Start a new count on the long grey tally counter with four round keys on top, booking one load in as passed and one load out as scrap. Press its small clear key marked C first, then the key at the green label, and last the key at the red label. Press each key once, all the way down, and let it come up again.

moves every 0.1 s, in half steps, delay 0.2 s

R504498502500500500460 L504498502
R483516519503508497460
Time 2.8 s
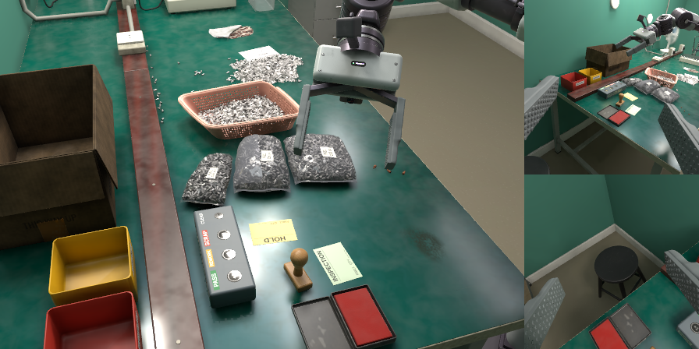C540 R526585363481550416402496520104e577558474 L629566275419507558558515580104e741582267

R454542548508522490460
R438560565510532487460
R434566570512534488460
R437566569514534488460
R440566566512534486460e492502494
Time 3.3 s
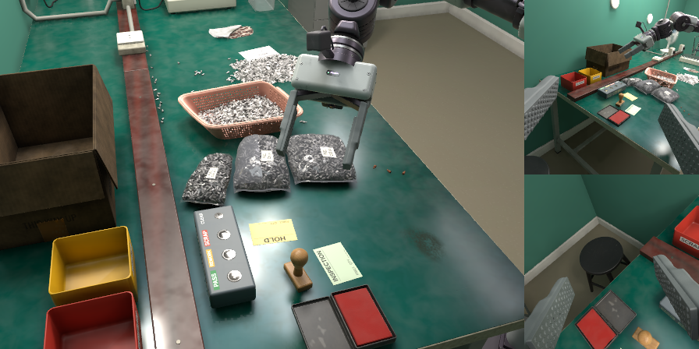C540 R514597375469558425408502539072e579557475 L629566275419507558558515580104e742582267

R443566563512534486460
R444566561514536486460
R449564559514534488460
R453564556512534488464
R456564553512534486500
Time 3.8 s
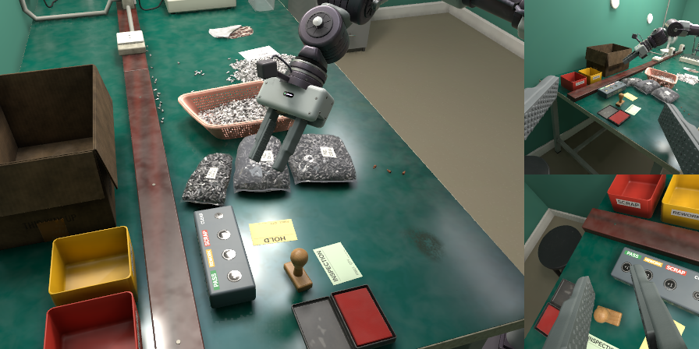C540 R498615392457571444426507566027e575557473 L629566275419507558558515580104e742582267

R460566550514534486500
R462564549514536488500
R465566548514536486500
R469562543512534486500e462520462
R472562540512534488500e460528460
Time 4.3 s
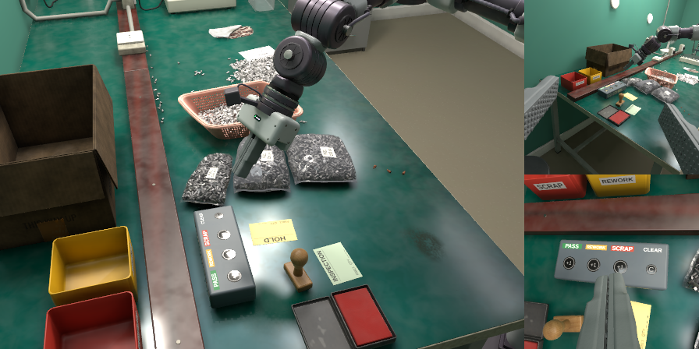C540 R486634406453582468452506587000e567558465 L629566275419507558558515580104e742582267

R475564539512534488500e460526455
R478562536514534486500
R487546525511526489500
R496518509
hold
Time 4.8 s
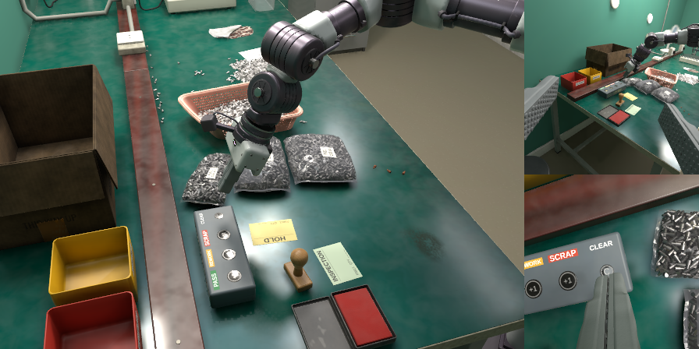C540 R479650415457590491480500598000e557564454 L629566275419507558558515580104e742582267

hold
hold
hold
hold
R503496499
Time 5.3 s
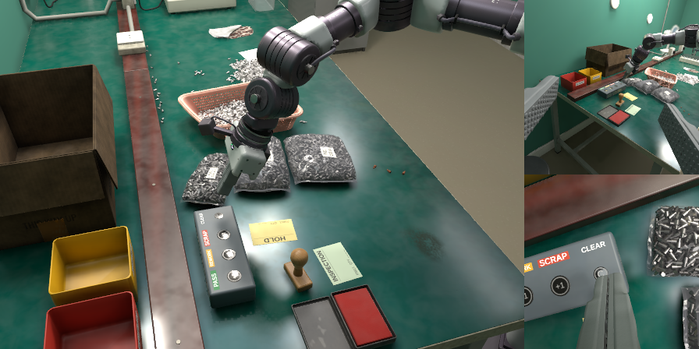C540 R479651415457590492481500598000e557564454 L630566275419507558558515580104e742582267

hold
hold
hold
R501500498
R492510488
R483524478500498500500
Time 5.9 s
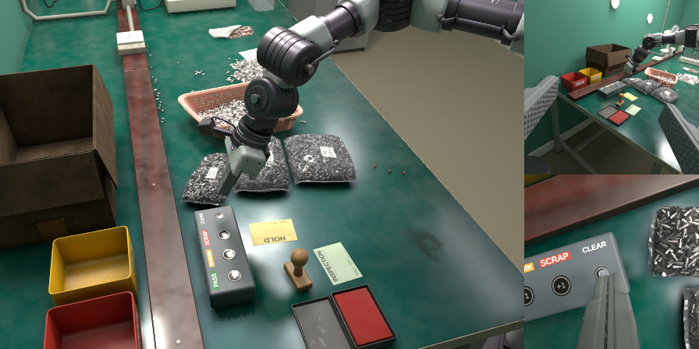C540 R479650415457590492481500598000e557564454 L629566275419507558558515580104e742582267

R483534478500496500500
R489538485
R496528494
R503514499
R504504502
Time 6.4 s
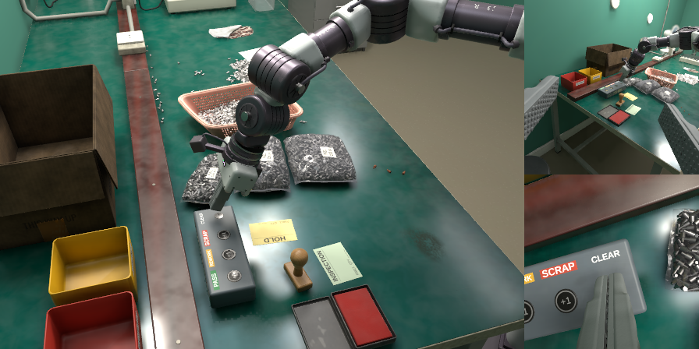C540 R475659411458590491479500598000e553568447 L629566275419507558558515580104e742582267

R504502502
R503502499
R503502499
R502500501
R502500501
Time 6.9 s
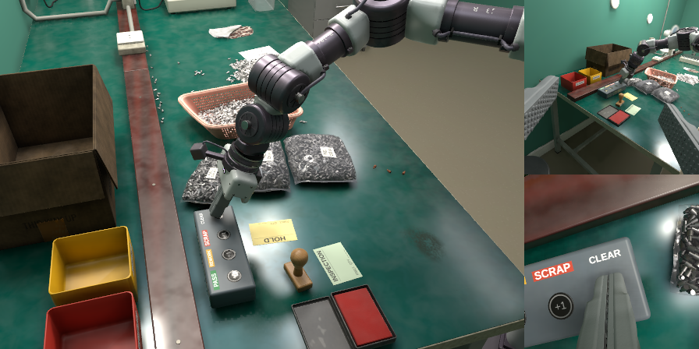C540 R475661410458590491479500598000e553568447 L629566275419507558558515580104e742582267

R502502501
R502506501
R502522501
R504536502
hold
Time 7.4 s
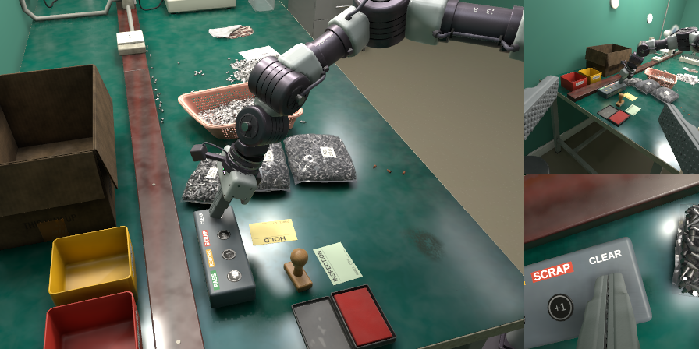C540 R475661410457590491479500598000e553569447 L630566275419507558558515580104e742582267

R504534502502498494500
hold
hold
L494498504
hold
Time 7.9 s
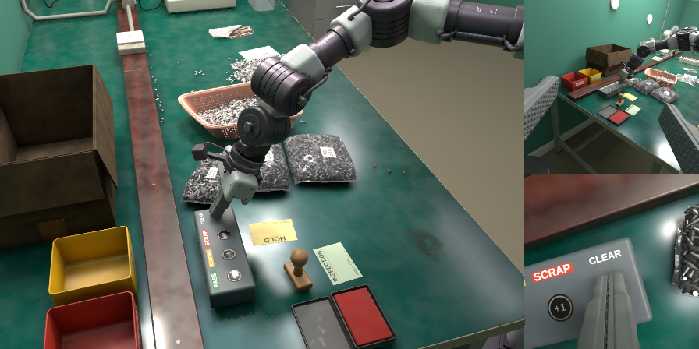C540 R475661410456589490479500598000e552569446 L630566275419507558558515580104e741582267

R504528502
R504502502
R505474493502496496500
R512464455501490498500
R526472416500484500500
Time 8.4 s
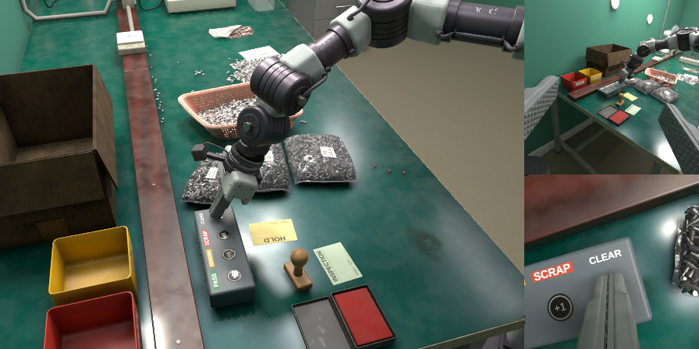C540 R476661410457590491479500598000e553569447 L630567275419507558558515580104e741582267

R534486393500480500500
R532496392501480498500
R530506391501478498500
R527512399500480500500
R521514429500486500500
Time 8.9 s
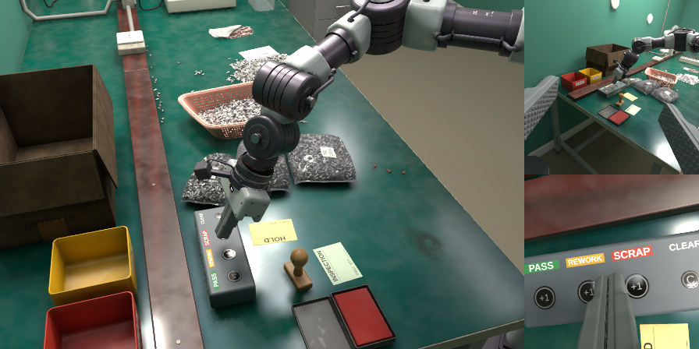C540 R481656389460590485465500594000e550570441 L630566275419507558558515580104e742582267

R514514460500492500500
R509510484
R505506498
R502502501
R502502501
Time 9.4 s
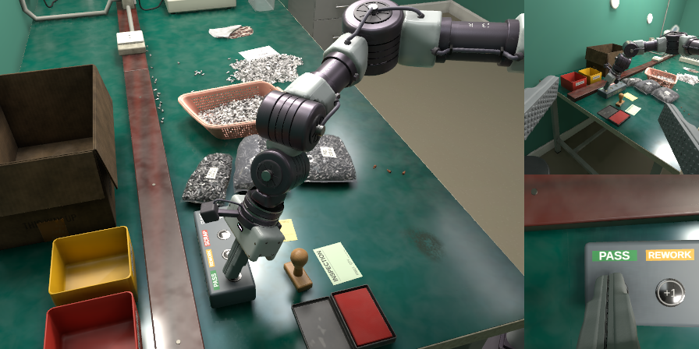C540 R485660372462591481455500589000e547574432 L629566275419507558558515580104e742582267

hold
R504500502
R502502501
R502506501
R502518501
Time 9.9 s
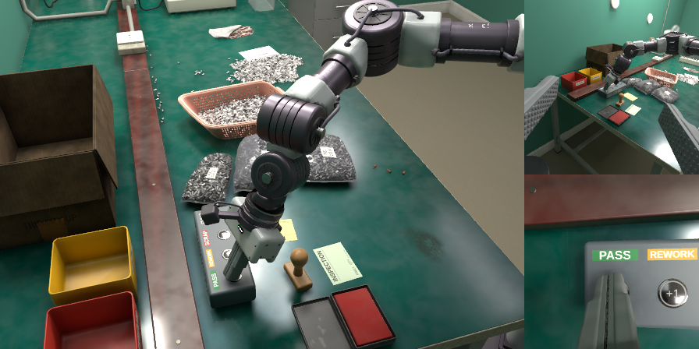C540 R485661372462591481455500589000e547575432 L629566275419507558558515580104e742582267

R502532501
R501536503
hold
hold
hold
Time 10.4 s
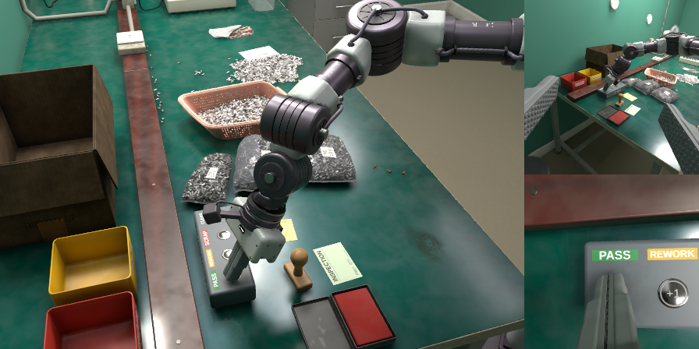C540 R485661372460590480455500589000e547575432 L631566275419507558558516580104e741582267

R503504503
R501474509
R489464543501508498500
R482470584500516500500
R480490604499520502500 L511496505
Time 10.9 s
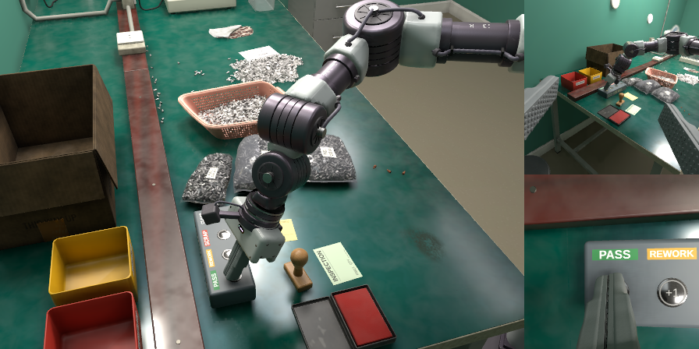C540 R484659373462591481455500589000e547573435 L629567275419507558558515580104e741582267

R479506597497518501500
R482516568500514500500
R490516539500508500500
R498512514
R502504505
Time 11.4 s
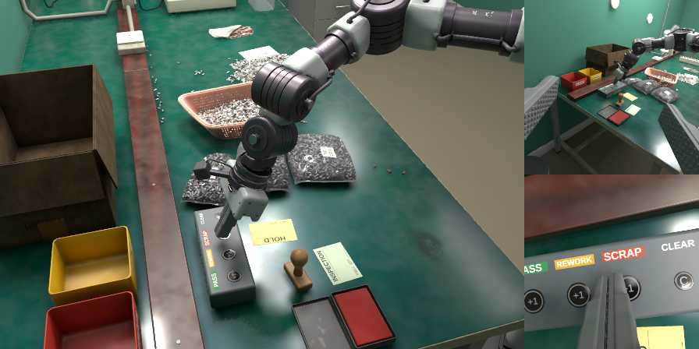C540 R479659396460591487469500595000e551570443 L629566275419507558558515580104e742582267

R504502502
hold
R502500501
R503502499
R503502499
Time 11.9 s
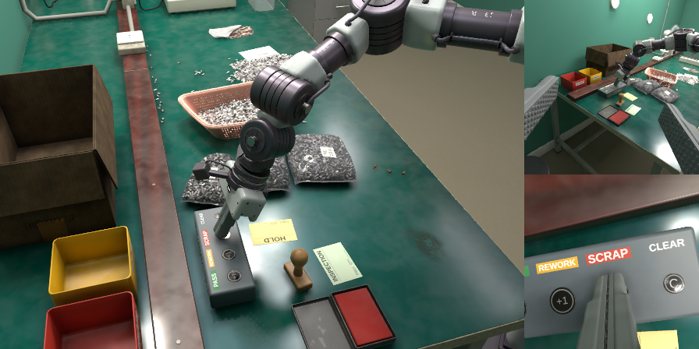C540 R479661397459590487470500595000e551570443 L629566275419507558558515580104e742582267

R502504501
R502518501
R502532501
R504534502
R504536502
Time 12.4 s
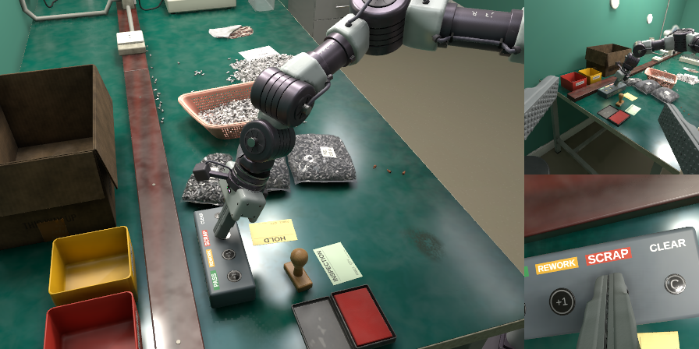C540 R479661397459590487470500595000e551570443 L630566275419507558558515580104e742582267

hold
hold
R504498502502500496500
R506458502501500498540
R516420504497500507540
